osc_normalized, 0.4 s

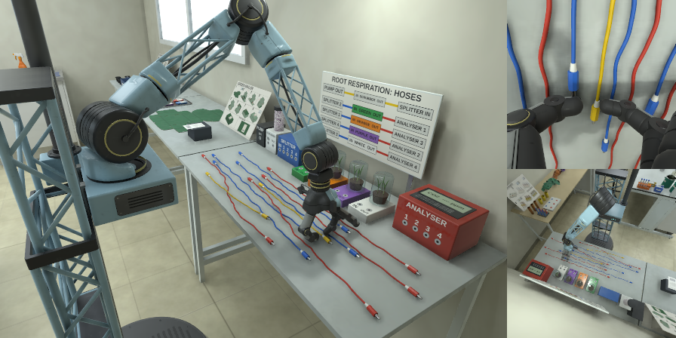R 599 -220 10, 6 -9 -99, 100 0 6, 22, tips 0 -24 158, 30 125 157, 0 21 160, -30 125 157. Base. Camera -23 -839 659, 46 78 -43, 86 -51 0

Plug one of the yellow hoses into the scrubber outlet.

[0.001, 0.012, 0.000, 0.000, 0.000, 0.000, 0.71, 0.000, 0.000, 0.000, 0.000, 0.000, 0.000, 0.000, 0.000, 0.000, 0.000, 0.000, 0.000, 0.000, 0.000, 0.000]
